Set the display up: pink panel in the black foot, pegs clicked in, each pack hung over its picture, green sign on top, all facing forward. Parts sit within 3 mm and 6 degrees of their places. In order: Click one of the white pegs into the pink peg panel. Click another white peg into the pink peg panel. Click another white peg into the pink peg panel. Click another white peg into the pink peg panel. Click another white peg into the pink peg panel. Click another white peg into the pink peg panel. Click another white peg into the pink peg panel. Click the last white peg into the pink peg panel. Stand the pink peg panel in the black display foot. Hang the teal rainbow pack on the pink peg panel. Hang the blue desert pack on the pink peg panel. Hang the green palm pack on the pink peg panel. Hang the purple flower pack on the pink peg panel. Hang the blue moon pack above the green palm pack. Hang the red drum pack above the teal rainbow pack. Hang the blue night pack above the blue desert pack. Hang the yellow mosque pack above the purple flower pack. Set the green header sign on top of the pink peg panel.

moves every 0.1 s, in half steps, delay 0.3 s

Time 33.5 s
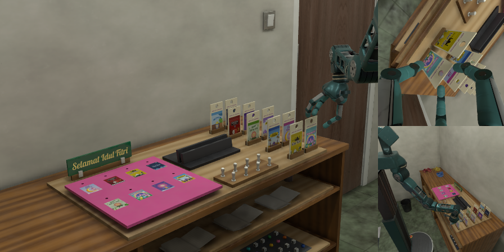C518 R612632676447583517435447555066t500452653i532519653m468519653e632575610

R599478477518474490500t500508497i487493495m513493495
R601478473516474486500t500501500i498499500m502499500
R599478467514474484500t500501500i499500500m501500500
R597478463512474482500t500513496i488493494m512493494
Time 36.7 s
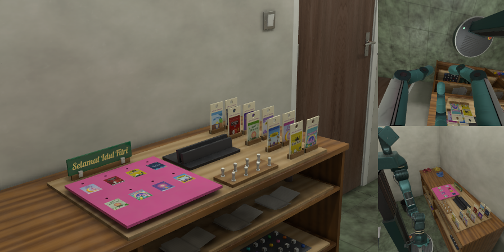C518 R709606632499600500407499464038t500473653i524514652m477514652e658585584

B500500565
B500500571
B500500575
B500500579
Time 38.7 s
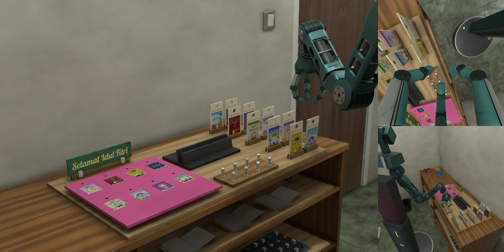C518 R594606642500600499485499401038t500473653i524514652m476514652e610585574

B500500515
R502500500
B505500501
B514500499
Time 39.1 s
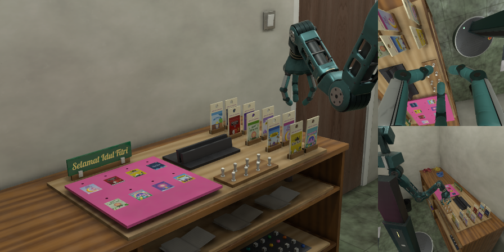C518 R585606638500600499494499400038t500473653i524514652m476514652e607585571

B525500500
R492502498 B536500500
B546500500
B554500500
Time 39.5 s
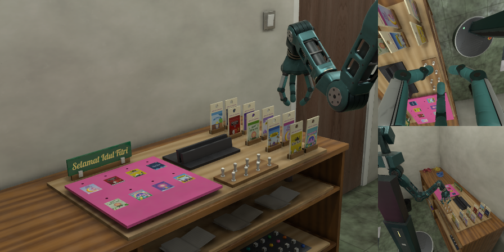C518 R582605637500600499494499400038t500473653i524514652m477514652e604585570

B560500500
B564500500
B567500499
B568500499
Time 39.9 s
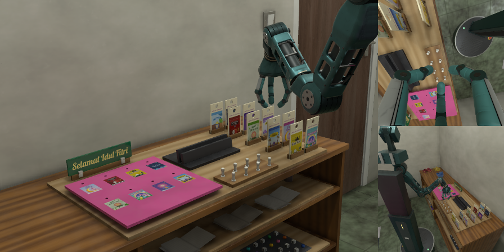C518 R561606633500600499494499400038t500473653i524514652m477514652e586585567

B568500500
B565500500
B560500500
B553500500
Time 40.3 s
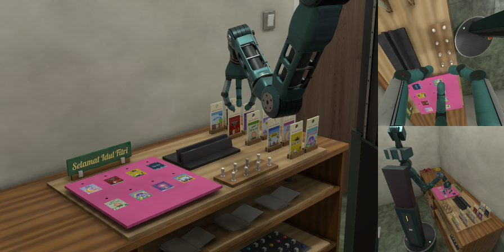C518 R536606630500600499494499400038t500473653i524514652m477514652e558585563

B545500500
B536500500
B526500500
B515500500
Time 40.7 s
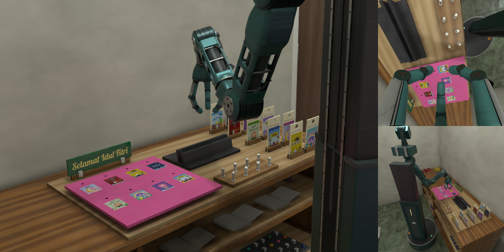C518 R508606625500600499494499400038t500473653i524514652m476514652e533585558

B505500498
B500500490
B499500476
R504500502 B500500461
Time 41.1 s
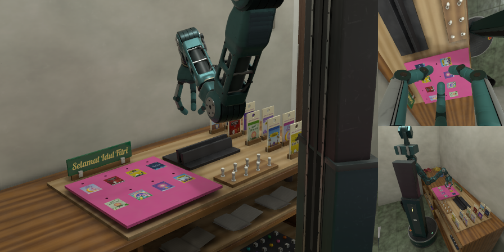C518 R498606623501600499494500400038t500473653i524514652m476514652e521585556

B500500449
B501500439
R500500500 B501500432
B500500427
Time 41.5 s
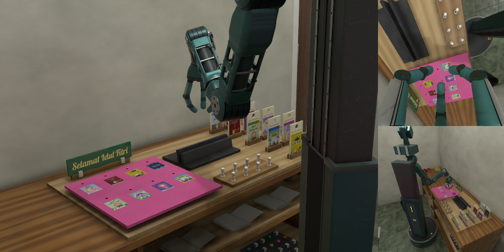C518 R508606628500600499486499401038t500473653i524514652m476514652e523585559

B499500424
R504500500 B500500424
B500500428
B500500434
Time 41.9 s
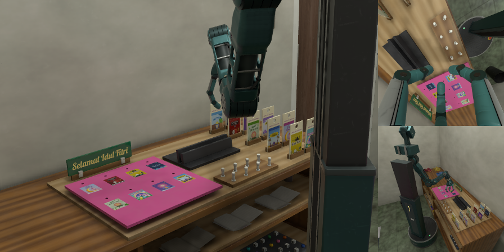C518 R529606636500600499466499406038t500473653i524514652m476514652e530585565

B500500442
R498498500 B500500453
B500500465
B500500479
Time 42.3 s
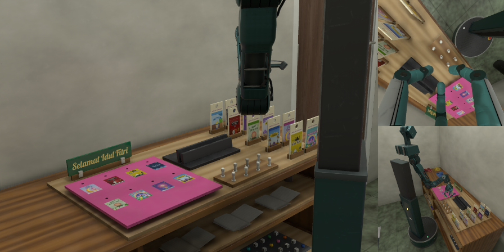C518 R553606639500600499448499415038t500473653i524514652m476514652e540585569

R498500498
R496500500
hold
R498500500
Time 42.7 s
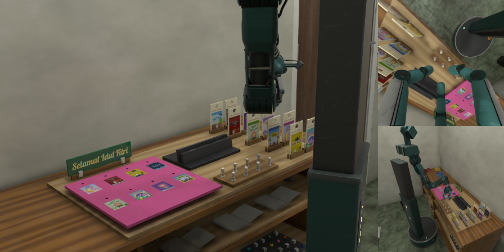C518 R564606639500600499440499420038t500473653i524514652m476514652e545585571

hold
hold
hold
R500504500
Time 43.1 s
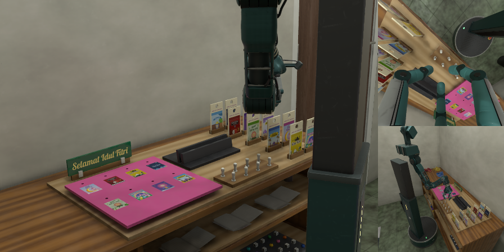C518 R563606639500600499440499420038t500473653i524514652m476514652e545585571

R500514500e500514500
R500526500e500528500
R500538500e500538500
R500546500e500542498
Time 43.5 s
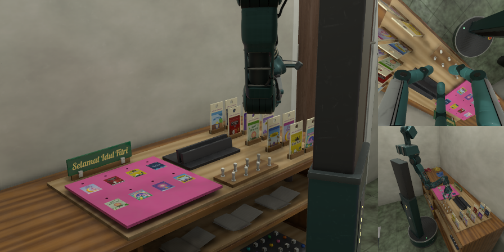C518 R563606639500600500440499420038t500473653i524514652m476514652e544585571

R500552500e500546494
R500548500e500544498
R500542500e500542500
R500540500e500542500
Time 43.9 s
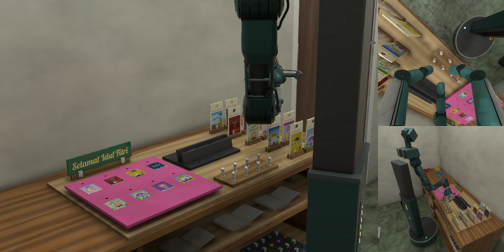C518 R563615639500600499440499420038t500473653i524514652m476514652e544592571

R500540500e500542500
R500542500e500542500
R500540500e500542500
R500540500e500542500
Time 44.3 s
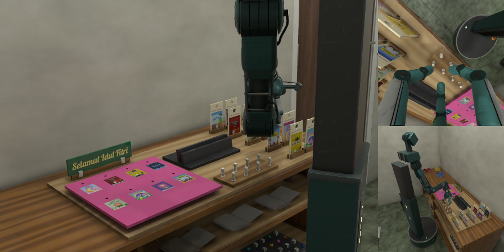C518 R563625639500600499440499420038t500473653i524514652m476514652e544602570

R500538500e500542502
R500542500e500542500
R500542500e500542500
R500542500e500542500
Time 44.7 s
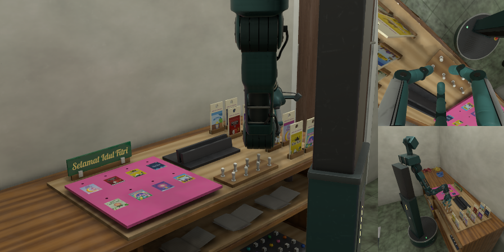C518 R563633639500600499440499420038t500473653i524514652m476514652e544611570

R500540500e500542500
R500538500e500540502
R500530500e500538504
R500518500e500526506
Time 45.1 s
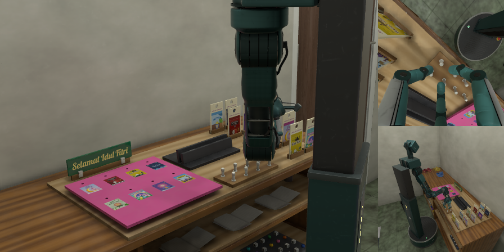C518 R563643639500600499440499420038t500473653i524514652m476514652e544620570

hold
hold
hold
hold
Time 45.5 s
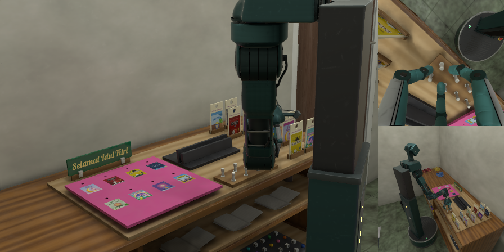C518 R563648639500600500440499420038t500473653i524514652m476514652e545627571

hold
R498512496t500505500i496498500m504498500
R498522494t500511500i491495500m509495500
R498526496t500513500i490494500m510494500
R500524500t500503499i497498499m503498499
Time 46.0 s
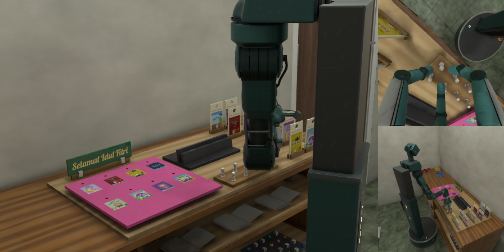C518 R563648639500600499440499420038t500473653i524514652m476514652e545627571

R500526500t500505498i494496497m506496497
R500524500t500503500i498499500m502499500
R500516500i498499501m502499501
R500508500i498499502m502499502
